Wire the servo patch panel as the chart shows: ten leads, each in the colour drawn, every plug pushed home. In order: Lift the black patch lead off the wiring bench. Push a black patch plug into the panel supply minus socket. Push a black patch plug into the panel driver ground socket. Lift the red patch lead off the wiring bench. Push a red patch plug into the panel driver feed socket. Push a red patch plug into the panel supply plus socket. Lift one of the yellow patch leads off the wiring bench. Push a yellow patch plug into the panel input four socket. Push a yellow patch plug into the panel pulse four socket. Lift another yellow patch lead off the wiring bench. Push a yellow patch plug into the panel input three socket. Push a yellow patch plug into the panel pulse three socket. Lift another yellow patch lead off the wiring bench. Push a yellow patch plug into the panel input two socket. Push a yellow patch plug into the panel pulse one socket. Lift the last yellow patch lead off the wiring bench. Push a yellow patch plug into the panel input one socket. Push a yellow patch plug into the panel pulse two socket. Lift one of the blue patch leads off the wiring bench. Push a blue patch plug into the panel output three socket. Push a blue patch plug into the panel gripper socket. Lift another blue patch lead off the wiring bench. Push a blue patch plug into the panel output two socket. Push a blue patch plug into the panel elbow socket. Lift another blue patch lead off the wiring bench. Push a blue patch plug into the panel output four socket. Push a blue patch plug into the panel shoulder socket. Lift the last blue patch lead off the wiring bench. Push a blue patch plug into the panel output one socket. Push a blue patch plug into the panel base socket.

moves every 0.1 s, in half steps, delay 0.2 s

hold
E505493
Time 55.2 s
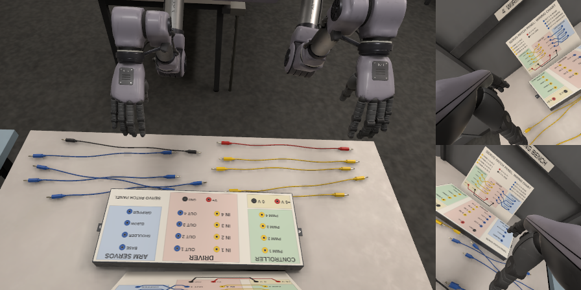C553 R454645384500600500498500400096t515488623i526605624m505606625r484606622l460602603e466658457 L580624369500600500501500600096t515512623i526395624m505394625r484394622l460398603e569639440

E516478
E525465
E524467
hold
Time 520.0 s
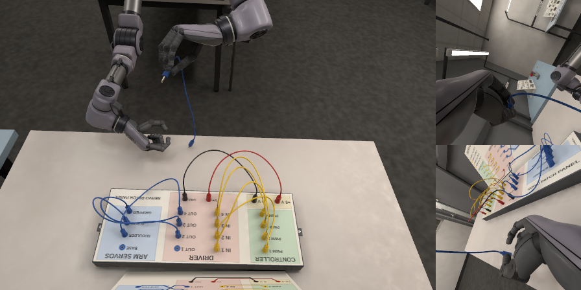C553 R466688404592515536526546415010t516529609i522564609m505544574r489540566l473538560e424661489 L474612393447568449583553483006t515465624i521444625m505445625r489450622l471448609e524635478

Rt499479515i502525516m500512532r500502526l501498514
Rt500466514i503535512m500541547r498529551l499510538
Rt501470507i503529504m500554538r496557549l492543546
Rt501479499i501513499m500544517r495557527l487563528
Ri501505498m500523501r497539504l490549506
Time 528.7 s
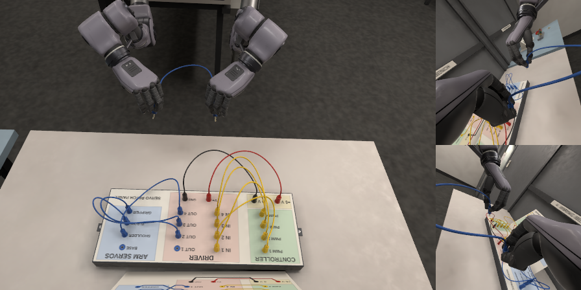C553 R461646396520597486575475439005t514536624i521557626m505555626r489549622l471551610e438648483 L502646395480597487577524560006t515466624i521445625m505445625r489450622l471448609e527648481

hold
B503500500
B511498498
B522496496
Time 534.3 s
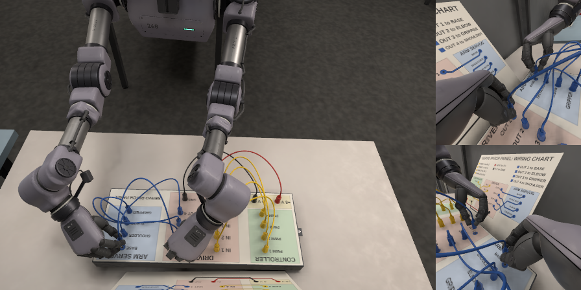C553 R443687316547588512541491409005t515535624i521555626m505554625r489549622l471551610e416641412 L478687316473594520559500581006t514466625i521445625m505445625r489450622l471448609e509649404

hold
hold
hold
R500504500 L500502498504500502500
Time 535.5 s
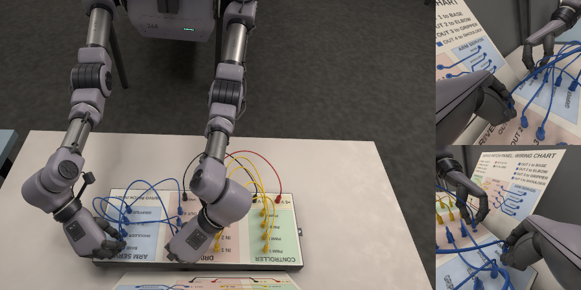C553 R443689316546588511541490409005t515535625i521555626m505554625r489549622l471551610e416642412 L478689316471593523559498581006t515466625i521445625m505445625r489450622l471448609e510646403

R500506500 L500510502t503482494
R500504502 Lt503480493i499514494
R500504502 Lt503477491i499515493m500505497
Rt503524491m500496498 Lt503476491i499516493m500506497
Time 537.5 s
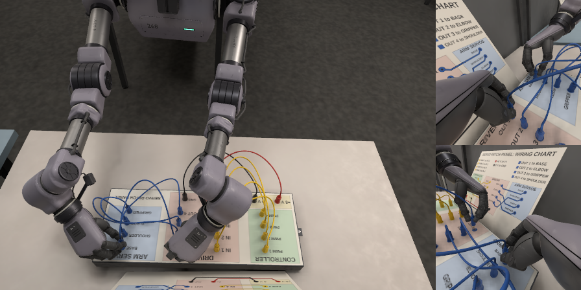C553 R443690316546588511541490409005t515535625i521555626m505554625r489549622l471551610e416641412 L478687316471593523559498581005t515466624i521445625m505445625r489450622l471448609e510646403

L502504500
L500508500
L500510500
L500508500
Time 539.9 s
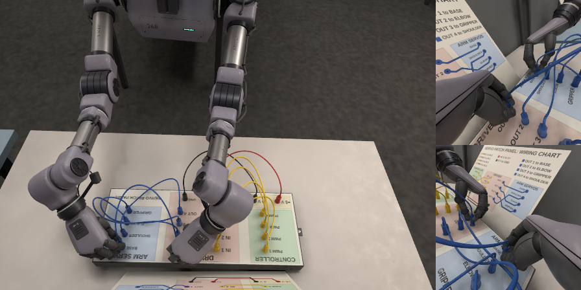C553 R442692316539592506541489409004t514536624i521555626m505554625r489549622l471551610e419651415 L479692315469593521559501581004t515464624i521446625m505444625r489450622l471448609e510650405

R499530514 L503526514
hold
hold
R499518512 L501516512
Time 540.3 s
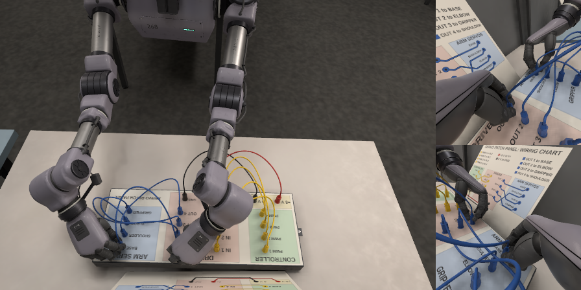C553 R442694316539592506541489409004t514536624i521556626m505554625r489549622l471551610e419651416 L479694315469593521559502581004t515464624i521446625m505444625r489450622l471448609e511651405

R501514510t505521492i498481491m500496498 L501512510t504479492i499515493m500508496
Rt502507498i499493498m500498499 L501510510t501493498i500505498m500503499
R501514510t500499500i500501500m500501500 Lt500501500i500499500m500499500
Rr500501500l500501500 Lr500499500l500499500
R501512508t500499500m500501500r500502500l500502500 Lt500501500r500498500l500498500
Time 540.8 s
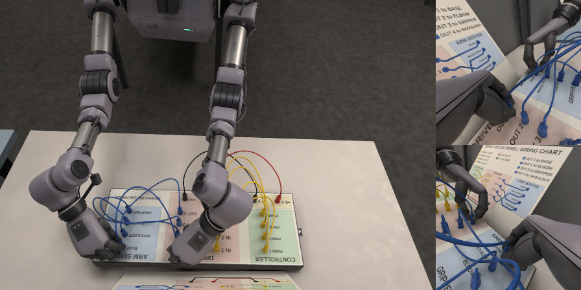C553 R442694316538592506541489409004t514536624i521556626m505554625r489549622l471551610e419650415 L479694315469593521559501581005t515464624i521445625m505444625r489450622l471448609e510650405

Rt500499500i500499499 Lt500501500i500500499m500500499r500498500
Rt500497500i500501499m500502499r500504500l499504500 Lt500503500i500498500m500498500r500496500l499496500
Rt500494500i501506499m500507499r499507500l499503499 Lt500506500i501493500m500494500r499492500l498493500
Rt501494500i501507499m500510500r499510500l498507500 Li501492500m500494500r499490500l498489500
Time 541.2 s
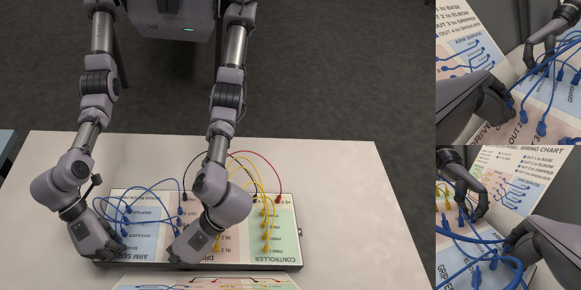C553 R442695317538592507541490409008t514535624i522559626m505557625r489551622l471552610e419650415 L479694316469593521559501581008t515465624i521443625m505441625r489448622l471447609e510651405

Rt501497500m500509500l498510500 Lm500495500r499492500l498492500
Ri500501500m500503501r499506500l498509500 Lt500501500i500498500m500498500r499492500l499494500
Rm500499500r499508500l499506500 Lm500501500r499493501
R500498500i500498500r499509500 L500500500i500501500r499494501
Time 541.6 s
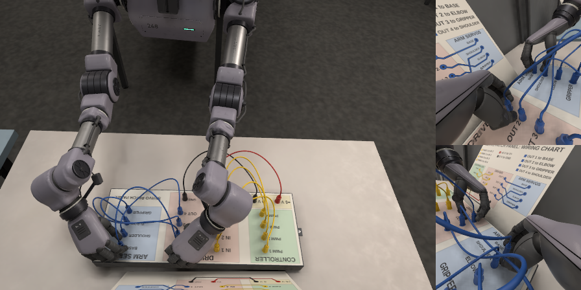C553 R442695317538592507541490409022t515529624i522566625m505566625r488559621l469560609e419651415 L479695317470593522559500581021t515471624i522435625m505435625r488440621l469437609e510651405

R498488500i500499500r499508500 L500488498
R498472498t500497500i500502500m500502500r500504500l499503500 L502472498t500502500i500498500m500498500r499494500l500498500
R493446495t500494500i500505500m500505500r500503500l499505500 L506446495t500505500i500495500m500495500r500495500l499495500
R491422493r500501501l499505500 L509424493m500495500r500498500
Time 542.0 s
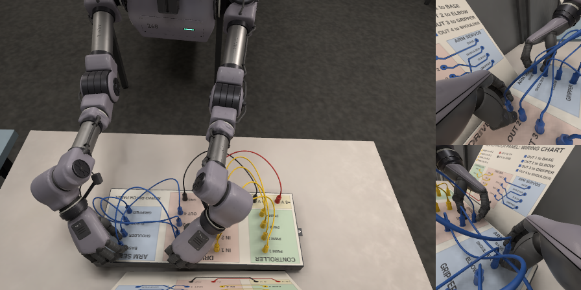C553 R442694317538592507541490409021t515529624i522565625m505565625r487568621l468566609e419651415 L479694317470593522559500581021t515471624i522435625m505435625r487433622l468434609e510650405

R490408495 L511406493
R490396497 L512396497
R488398501 L514398501502500500500
R486396503 L514396503
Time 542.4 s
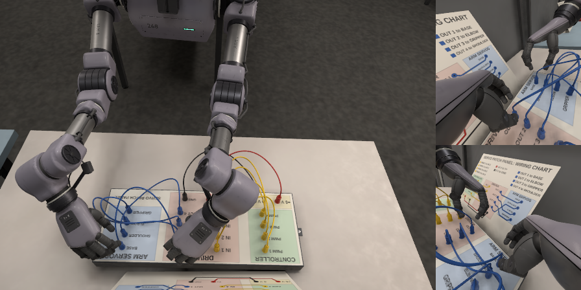C553 R440678316538592507541490409031t515524624i522569625m505570625r487571622l467571609e418647414 L481678315470593522559500581030t515476624i522431625m505430625r487429622l467429609e511646403

R486406503 L512406503
R486414503 L512416503
R488436505 L510436505
R494464503 L506462503500500500500
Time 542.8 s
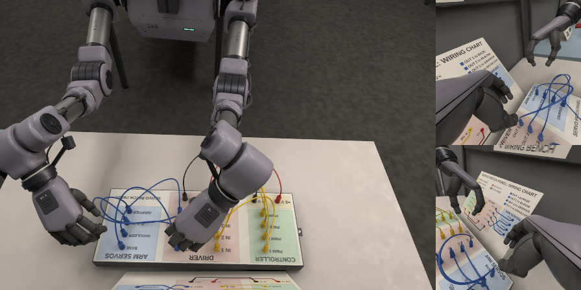C553 R437656317538592507541490409031t515523624i523570625m505570625r487570622l467571609e417639411 L484656316470593522559500581031t515476624i523430625m505430625r487429622l467429609e512637400

R498486502 L502484502
hold
R500500500
hold
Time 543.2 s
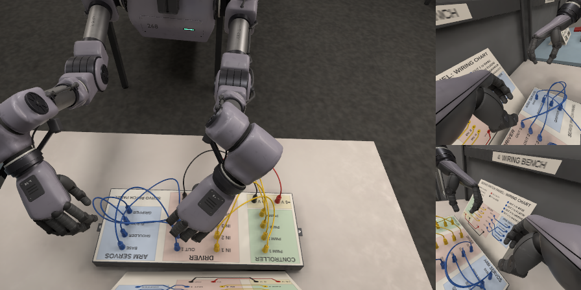C553 R435647317538592507541490409031t515523624i523570625m505570625r487570622l467571609e415634410 L485646316470593522559500581031t515476624i523430625m505430625r487429622l467429609e513632399

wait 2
Rt500496500i500504500m500504500r500504500l499504500 Lt500504500i500496500m500496500r500496500l499496500
Rt500493500i501508500m500507500r499507500l499507500 Lt500508500i501493500m500493500r499493500l499493500
Rt500490500i501510500m500510500r499510500l498509500 Lt500510500i501490500m500490500r499490500l498491500
Rt500489500i501511500m500511500r499511500l498509500 Lt500511500i501489500m500489500r499490500l498491500
Rt500488500i501511500m500511500r499511500l498510500 Lt500511500i501489500m500489500r499489500l498490500
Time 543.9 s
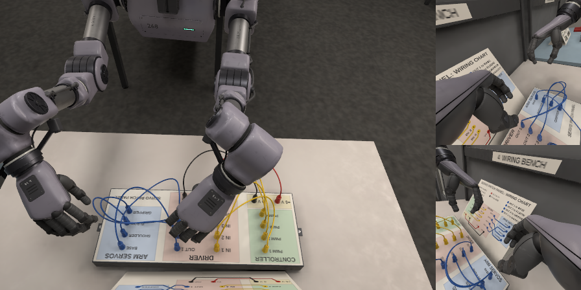C553 R435647317538592507541490409035t515522624i523572625m505572625r487572622l466573609e415634410 L485646316470593522559500581035t515478624i523428625m505428625r487427622l466427609e513632399

Rt500488500i501511500m500511500r499511500 Lt500512500i501489500m500489500r499489500l498490499
Rt500489500i501511500m500511500r499511499l499507499 Lt500512500i501489500m500489500r499489500l498491498
Rt500489500i501511500m500511500r499511499l498509497 Lt500511500i501489500m500489500r499489500l498492497
Rt500489500i501507501m500511500r499510500l498508497 Lt500511500i501493501m500489500r499490500l498492496
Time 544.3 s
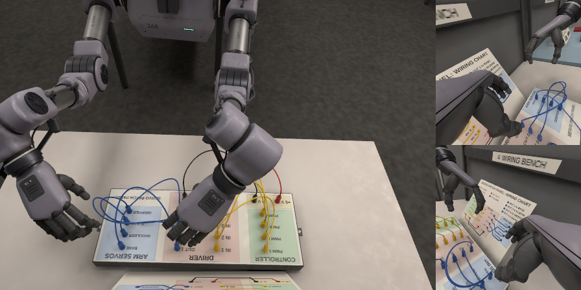C553 R435647317538592507541490409067t515506624i524588625m505588625r486588622l463588609e415634410 L485646316470593522559500581065t515493624i524413625m505413625r486412622l463412609e513632399

Rt500489499i501510499m500511500r499507500l498507497 Lt501510499i501490499m500489500r499490500l498492496
Ri501507499m500508500r499506500l498507497 Lt501508499i501492499m500492500r499493500l498493497
Rr500505500l499506497 Lr500495500
hold
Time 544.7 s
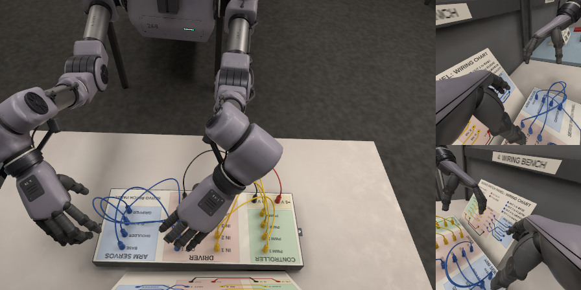C553 R435647317538592507541490409095t515491624i525600626m505602625r484601622l462596606e415634410 L485646316470593522559500581094t515508624i525400626m505398626r484398622l462404606e513632399

Rr500502500
hold
hold
B498500500
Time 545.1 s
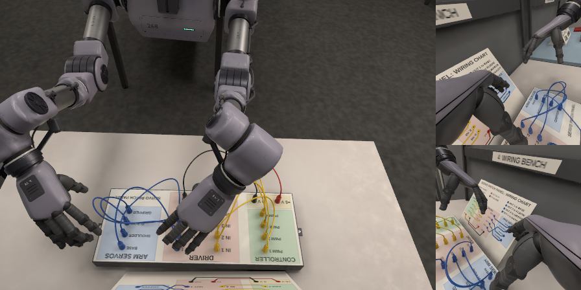C553 R435647317538592507541490409096t515488623i526605624m505606625r484606622l460602603e415634410 L485646316470593522559500581096t515512623i526394624m505394626r484393622l460398603e513632399

B490499500
B476498500
B461497500
L501506510 B451496501
B446495501
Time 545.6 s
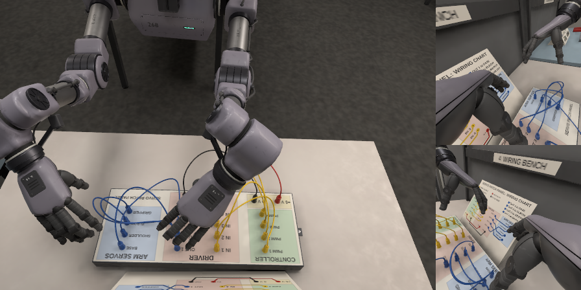C553 R436646319538592507541490409096t515488623i526605624m505606625r484606622l460602603e415634415 L485646318470593522559500581096t515512623i526394624m505394626r484393622l460398603e513632404

B446495500
B453496500
B465497500
B481499500
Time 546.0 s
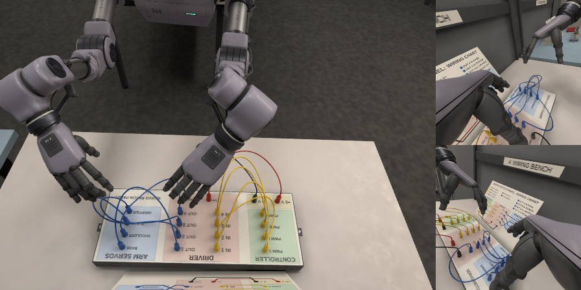C553 R436647345538592507541490409096t515488623i526605624m505606625r484606622l460602603e416634437 L486646344470593522558500581096t515512623i526394624m505394626r484393622l460398603e514633426

hold
hold
hold
hold
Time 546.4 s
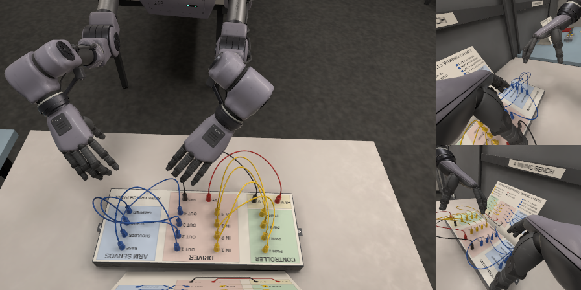C553 R436647356538592507541490409096t515488623i526605624m505606625r484606622l460602603e416634448 L486646355470593522558500581096t515512623i526394624m505394626r484393622l460398603e514633437

hold
hold
hold
hold
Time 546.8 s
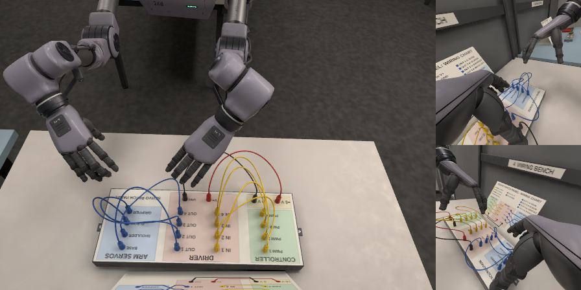C553 R436647355538592507541490409096t515488623i526605624m505606625r484606622l460602603e416634447 L486646354470593522558500581096t515512623i526394624m505394626r484393622l460398603e514633436

hold
hold
hold
hold
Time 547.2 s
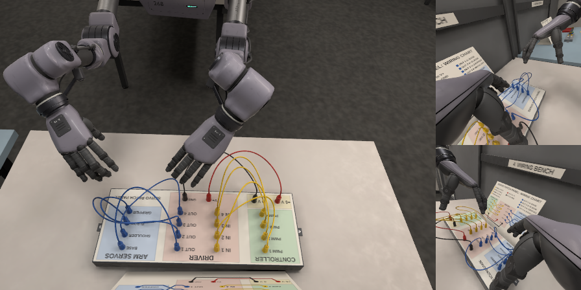C553 R436647355538592507541490409096t515488623i526605624m505606625r484606622l460602603e416634447 L486646354470593522558500581096t515512623i526394624m505394626r484393622l460398603e514633436

hold
hold
hold
hold
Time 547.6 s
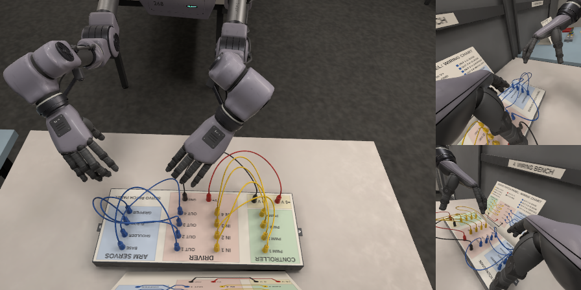C553 R436647355538592507541490409096t515488623i526605624m505606625r484606622l460602603e416634447 L486646354470593522558500581096t515512623i526394624m505394626r484393622l460398603e514633436

hold
hold
hold
hold
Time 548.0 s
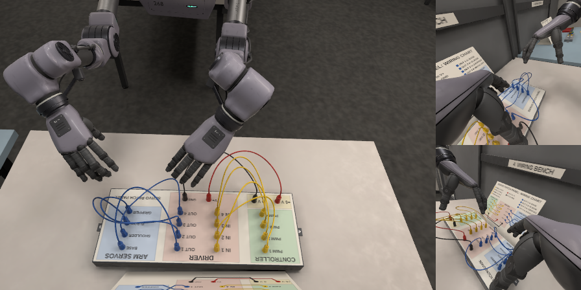C553 R436647355538592507541490409096t515488623i526605624m505606625r484606622l460602603e416634447 L486646354470593522558500581096t515512623i526394624m505394626r484393622l460398603e514633436

done
